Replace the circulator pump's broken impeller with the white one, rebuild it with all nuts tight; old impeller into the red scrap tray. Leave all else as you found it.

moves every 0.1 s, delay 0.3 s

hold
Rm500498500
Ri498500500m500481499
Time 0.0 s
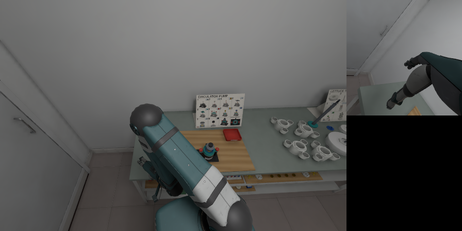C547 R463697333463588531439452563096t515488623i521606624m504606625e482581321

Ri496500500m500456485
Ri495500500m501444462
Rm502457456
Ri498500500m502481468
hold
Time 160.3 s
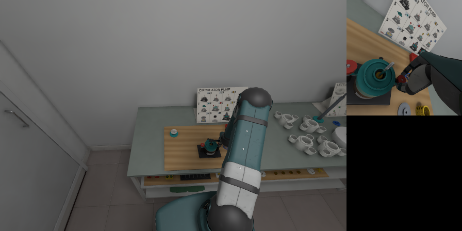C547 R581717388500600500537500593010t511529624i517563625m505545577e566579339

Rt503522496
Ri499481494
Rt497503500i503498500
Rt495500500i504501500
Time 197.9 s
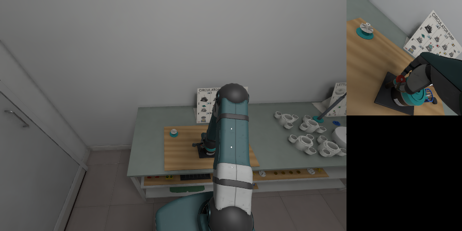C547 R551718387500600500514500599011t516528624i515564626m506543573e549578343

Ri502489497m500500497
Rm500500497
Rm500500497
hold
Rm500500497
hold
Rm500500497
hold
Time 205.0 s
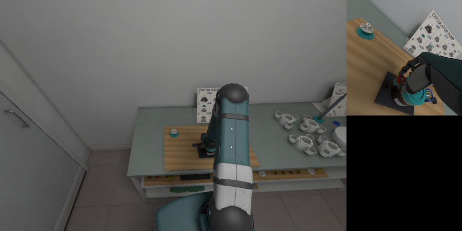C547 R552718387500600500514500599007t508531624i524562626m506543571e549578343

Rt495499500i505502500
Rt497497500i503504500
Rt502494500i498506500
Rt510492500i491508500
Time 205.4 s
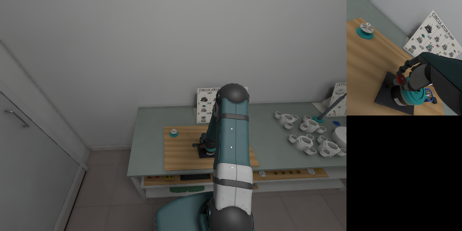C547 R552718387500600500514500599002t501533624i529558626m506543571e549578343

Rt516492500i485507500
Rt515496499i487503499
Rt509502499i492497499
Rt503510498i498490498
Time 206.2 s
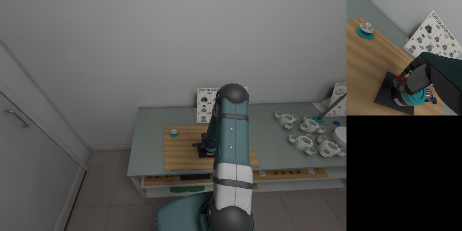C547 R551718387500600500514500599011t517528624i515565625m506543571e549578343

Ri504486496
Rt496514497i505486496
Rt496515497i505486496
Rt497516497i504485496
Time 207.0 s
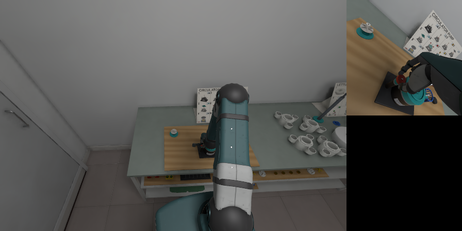C547 R552718387500600500514500599006t506531624i525561626m506543571e549578343

Rt495498500i504502500
Rt500496500i501504500
Rt507493500i494507500
Rt515492500i487508500
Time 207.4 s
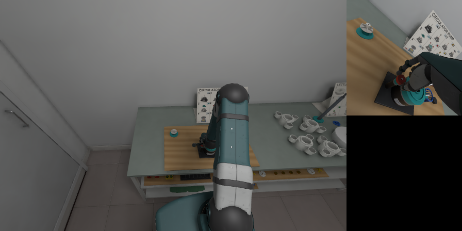C547 R552718387500600500514500599003t500533624i530559626m506543571e549578343

Rt516494500i485506500
Rt512499499i490500499
Rt505507498i496493498
Rt502513497i501486497
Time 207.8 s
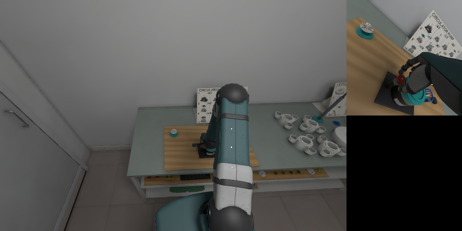C547 R552718387500600500514500599014t509526625i522567626m506543571e549578343

Rt501514497i502485497
Rt497511498
Rt496511498i502487497
Rt496512497i504486496
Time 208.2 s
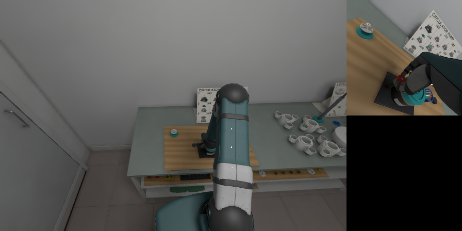C547 R551718387500600500514500599010t517529623i515565625m506543571e549578343

Rt496513497i505486496
Rt496514497i505486496
Rt497515497i504485496
Rt498516498i502485496
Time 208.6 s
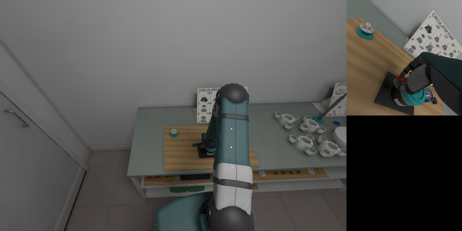C547 R552718387500600500514500599010t513529624i518564626m506543571e549578343

Rt500516498i500485496
Ri498486496
Rt496501500i503500500
Rt495498500i504503500
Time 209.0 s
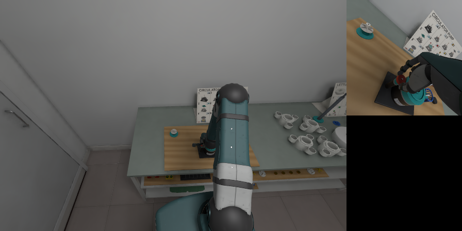C547 R552718387500600500514500599004t505532624i527559626m506543571e549578343

Rt497496500i502504500
Rt504494500i497507500
Rt512492500i490508500
Rt516493500i485507500
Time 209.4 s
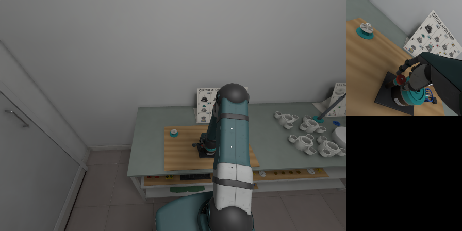C547 R552718387500600500514500599004t499533624i531559626m506543571e549578343

Rt514497500i488502500
Rt508503499i494496499
Rt503511498i499488498
Rt501515497i501485497
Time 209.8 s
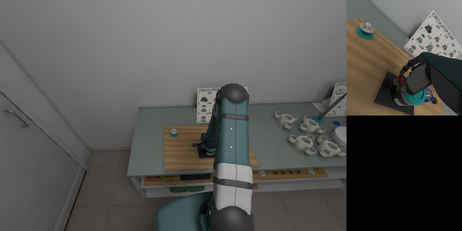C547 R552718387500600500514500599015t512525625i519568626m506543571e549578343

Rt498512497i502486497
Rt497511497
Rt496512497i503487496
Rt496513497i504486496
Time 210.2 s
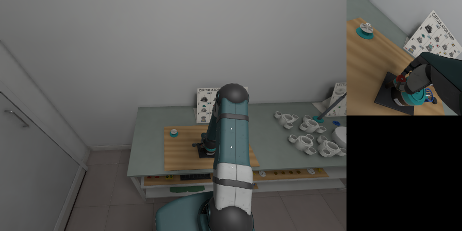C547 R551718387500600500514500599010t517529624i515564626m506543571e549578343

Rt496514497i505486496
Rt496515497i505485496
Rt497516497i503485496
Ri501485496
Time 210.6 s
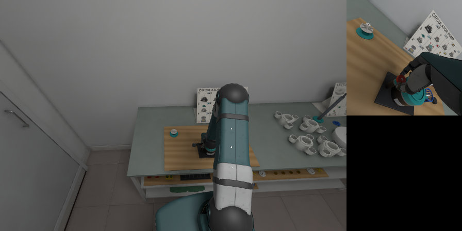C547 R552718387500600500514500599009t513529624i518564626m506543571e549578343

Rt501516498i499485496
Rt496502500i503498500
Rt495499500i504501500
Ri504503500
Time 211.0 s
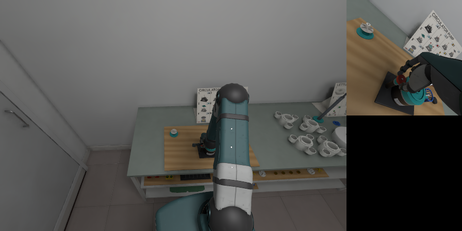C547 R552718387500600500514500599004t504533624i527559626m506543571e549578343

Rt501495500i500505500
Rt508492500i492508500
Rt515492500i486508500
Rt516494500i486505500
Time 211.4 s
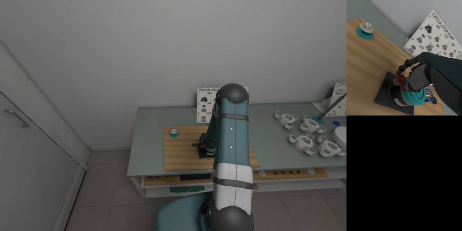C547 R551718387500600500514500599004t499532624i531560626m506543571e549578343

Rt510501499i491499499
Rt504508498i497491498
Rt501514497i501486497
Rt498513498i502486497
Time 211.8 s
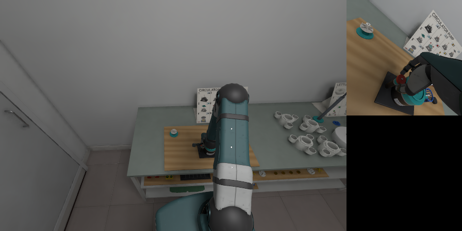C547 R551718387500600500514500599017t515524624i517568626m506543571e549578343

Ri502487497
Rt497512497i503487496
Rt497512497i504486496
Rt496513497i505486496
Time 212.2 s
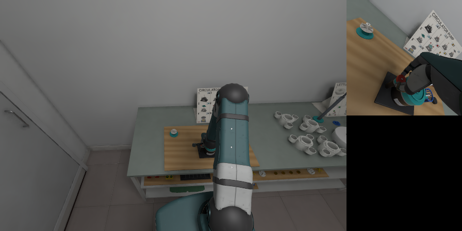C547 R552718387500600500514500599010t516529624i515564626m506543571e549578343

Rt496514497i504485496
Rt497515497i503485496
Rt499516498i502485496
Rt500516498i500485496
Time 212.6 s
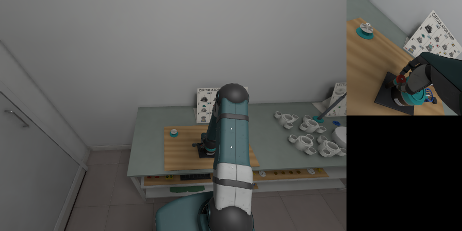C547 R552718387500600500514500599009t511530624i521563626m506543571e549578343

Rt496503500i503497500
Rt496500500i504500500
Rt495498500i504502500
Rt499497500i502504500
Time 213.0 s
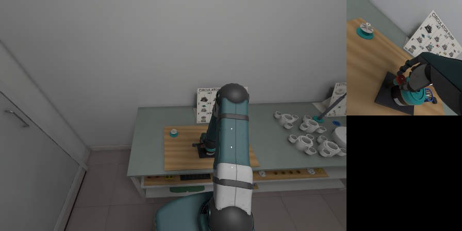C547 R552718387500600500514500599003t503533624i528559626m506543571e549578343

Rt505494500i495507500
Rt513492500i488508500
Rt516493500i484506500
Rt513498499i489501499
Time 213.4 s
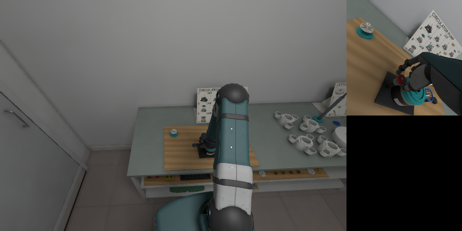C547 R551718387500600500514500599006t499531624i531561626m506543571e549578343

Rt507505499i495494499
Rt502512498i500487498
Rt501514497i502485497
Rt497512497
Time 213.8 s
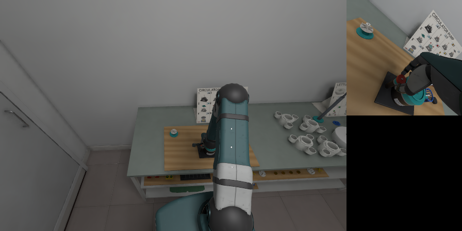C547 R551718387500600500514500599015t516525624i515567625m506543571e549578343

Ri503487496
Rt496512497i504486496
Rt495513497i504486496
Rt495514497i504486496
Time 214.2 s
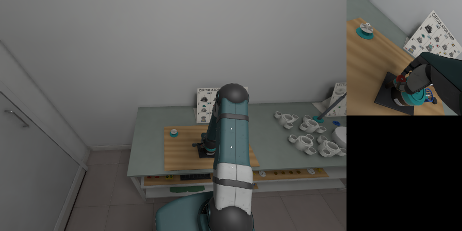C547 R551718387500600500514500599010t516529624i515564626m506543571e549578343

Rt496515497i504485495
Rt498516498i503485496
Rt500516498i501485496
Rt502515498i499486496
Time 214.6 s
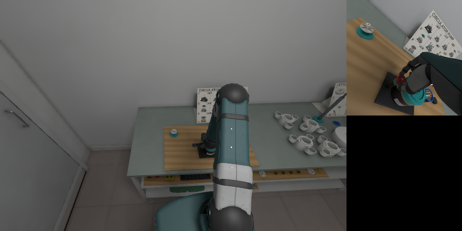C547 R551718387500600500514500599008t510530624i521563626m506543571e549578343

Rt496501500i503499500
Rt495498500i504502500
Ri503503500
Rt502495500i498506500
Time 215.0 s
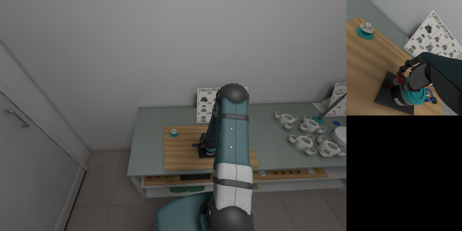C547 R552718387500600500514500599002t503534624i529558625m506543571e549578343

Rt510492500i491508500
Rt516492500i485507500
Rt515496499i487503500
Rt509502499i492497500
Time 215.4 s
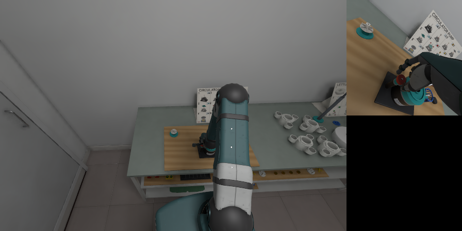C547 R552718387500600500514500599007t501530625i530562626m506543571e549578343

Rt503510498i498490498
Rt501514497i501486497
Rt497512497i502486496
hold
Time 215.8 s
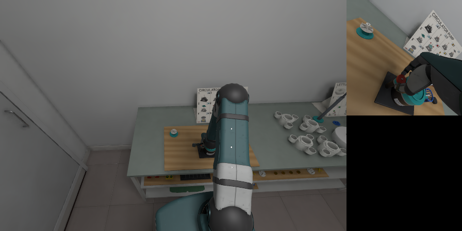C547 R551718387500600500514500599013t517526624i515566626m506543571e549578343

Rt496512497i503486496
Ri504486496
Rt496514497i505486496
Rt496515497i505485496
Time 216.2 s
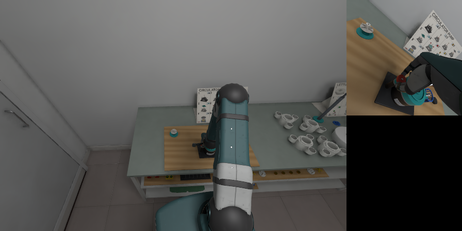C547 R552718387500600500514500599010t515529624i515564625m506543571e549578343

Rt497516498i504485496
Rt499516498i502485496
Ri500485496
Rt496503500i503497500
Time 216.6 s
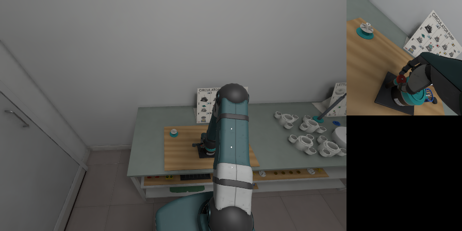C547 R552718387500600500514500599007t508530624i522562626m506543571e549578343

Rt495500500i504500500
Rt495498500i504502500
Rt500496500i501504500
Rt507493500i494507500
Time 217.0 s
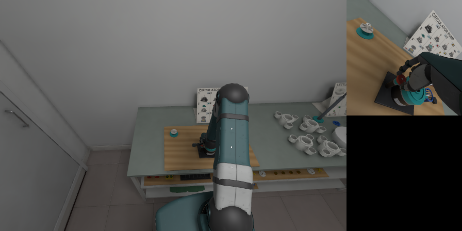C547 R552718387500600500514500599003t502533624i529559626m506543571e549578343

Rt514492500i487508500
Rt516494500i485506500
Rt511499499i490500499
Rt506507498i496493498
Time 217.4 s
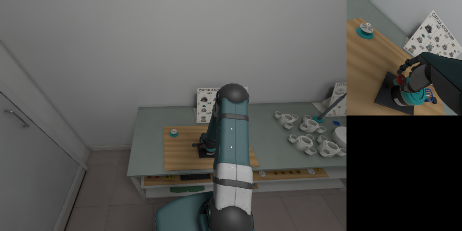C547 R552718387500600500514500599010t503529625i527564626m506543571e549578343

Rt502513497i501486497
Rt501514497i502485497
Rt497512497
Ri502487497
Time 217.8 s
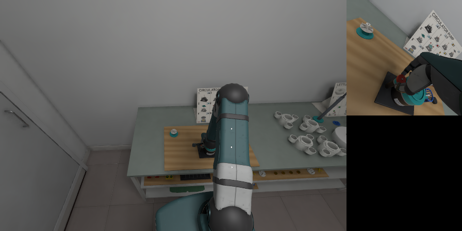C547 R551718387500600500514500599012t517528624i515566625m506543571e549578343

Rt496512497i504487496
Rt496513497i505486496
Rt495514497i505485496
Rt496515498i503485496
Rt498516498i502485496
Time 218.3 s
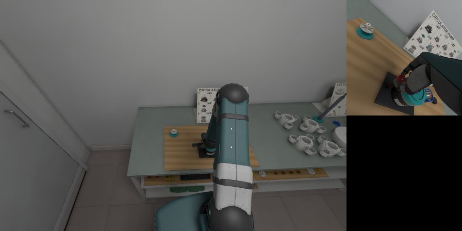C547 R551718387500600500514500599010t515529624i517564626m506543571e549578343

Rt499516498i500485496
hold
Rt496501500i503500500
Rt495498500i504502500
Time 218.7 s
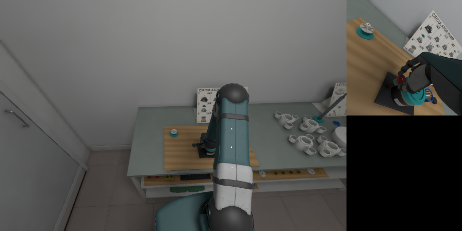C547 R552718387500600500514500599006t506531624i525561626m506543571e549578343

Rt497496500i503504500
Rt503494500i497506500
Rt511492500i489508500
Rt517493500i485507500
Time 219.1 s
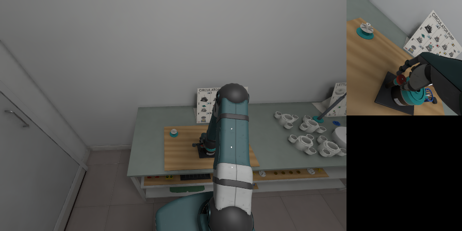C547 R552718387500600500514500599003t500533624i530559626m506543571e549578343

Rt514497499i488503499
Rt508504499i494496499
Rt503511498i499489498
Rt501514497i502485497
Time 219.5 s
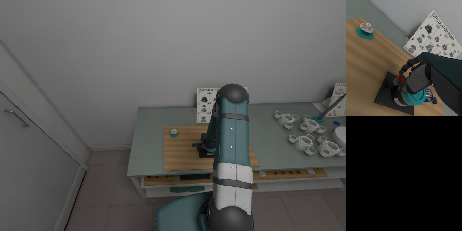C547 R552718387500600500514500599014t509526625i521567626m506543571e549578343

Rt498512497i502486497
Rt497511497
Rt496512497i503487496
Rt496513497i504486496
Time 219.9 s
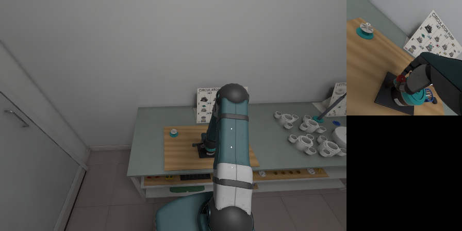C547 R551718387500600500514500599010t517529624i516564625m506543571e549578343

Rt495514497i505486496
Rt496515497i504485496
Rt497516497i503485496
Ri501485496
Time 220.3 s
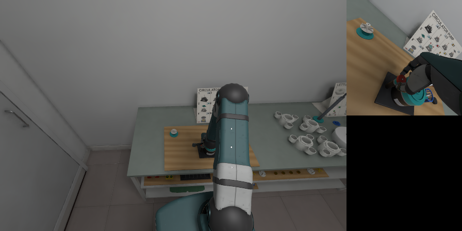C547 R551718387500600500514500599009t513529624i519564626m506543571e549578343

Rt501516498i500485496
Rt496502500i503498500
Rt495500500i505501500
Rt496498500i503503500
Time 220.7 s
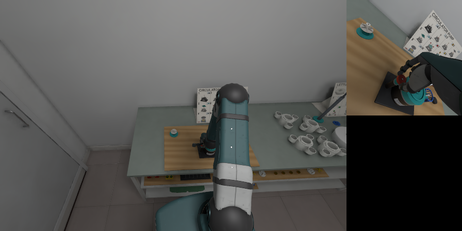C547 R551718387500600500514500599004t505532624i527559626m506543571e549578343

Rt500495500i499505500
Rt508492500i492508500
Rt515492500i486508500
Rt516494500i486505500
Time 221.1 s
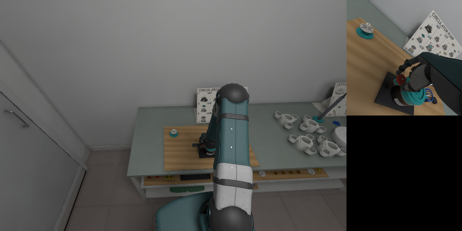C547 R551718387500600500514500599004t499532624i531560626m506543571e549578343

Rt510501499i491499499
Rt505509498i498491498
Rt501514497i501486497
Rt498513497i502485497
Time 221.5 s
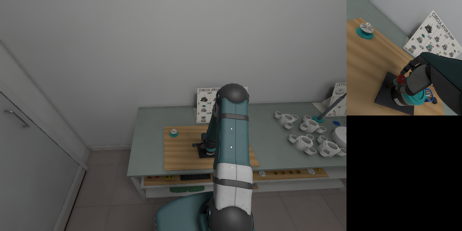C547 R551718387500600500514500599017t515524624i517568626m506543571e549578343

hold
Rt497512498i503487497
Rt497512497i504486496
Rt496513497i505486496
Rt495515497
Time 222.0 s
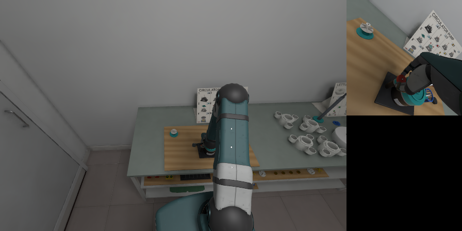C547 R551718387500600500514500599010t516529624i516564626m506543571e549578343

Ri503485496
Rt498516498i502485496
Rt500516498i501485496
Rt504512499i499488497
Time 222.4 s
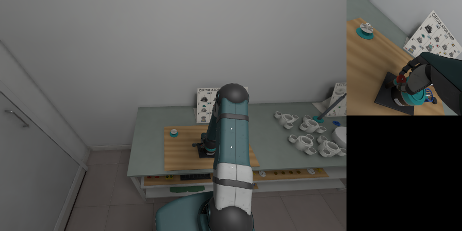C547 R552718387500600500514500599008t511530624i522563626m506543571e549578343

Rt502507499i499494498
Rt497500500i502500500
Rt495498500i504503500
Rt498496500i501505500
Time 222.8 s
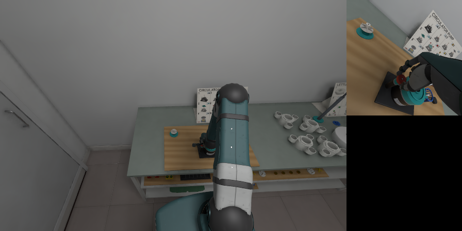C547 R552718387500600500514500599002t503534624i528558626m506543571e549578343

Rt505493500i495508500
Rt512492500i488508500
Rt514493500i486506500
Rt499501500i501499500
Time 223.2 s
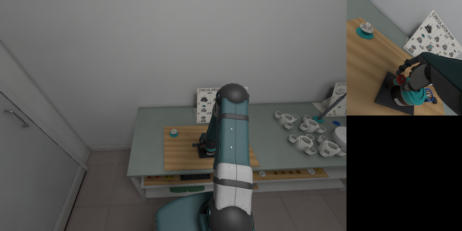C547 R552718387500600500514500599005t499532624i531560626m506543571e549578343

Rt503500500i498501500m500500503
Rt504500500i497501500
Ri494501500
R500499500t504498500i496502500
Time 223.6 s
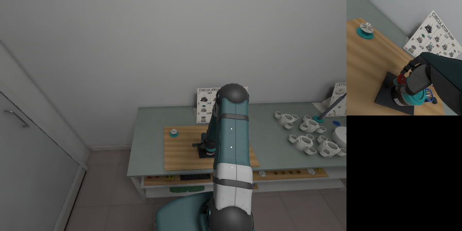C547 R551718387500600500514500599016t511525625i519568626m506543571e549578343

R500498500i498501500
R500498500
hold
hold
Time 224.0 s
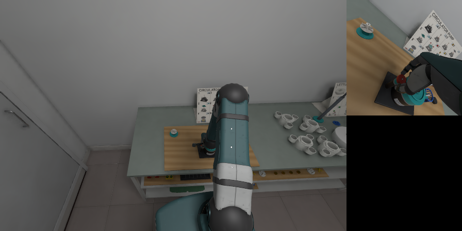C547 R551718387500600500514500599016t515525625i517569626m506543574e549578343

Rt500504500i500496500
Rt500507500i500493500
hold
Rt500506499i500492499
Rt500505498i500493498
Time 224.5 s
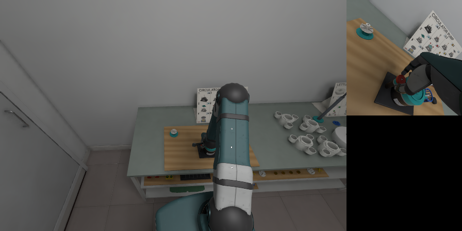C547 R551717387500600500514500599017t515525625i516569626m506543574e549578343

Rt500511497i501488496m500500498
R500500500t501517495i503482494m500500497
Ri503483494m500500497
Rt501517495m500500497
Rm500500497
